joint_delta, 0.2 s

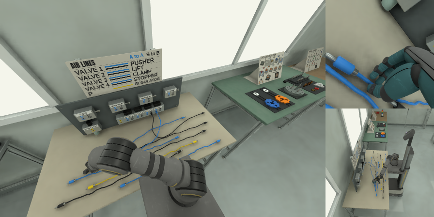R joints -61 52 -6 95 -59 34 112, 398 347 13, -3 -7 -100, 100 -8 -2, 7, tips 13 28 104, 20 48 106, 5 46 105. Torso joints 585. Base. Camera 13 128 759, 64 -28 -72, -40 -92 0

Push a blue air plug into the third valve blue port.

R501504503498503501496499t500500500i500499500m500500500 B500500500
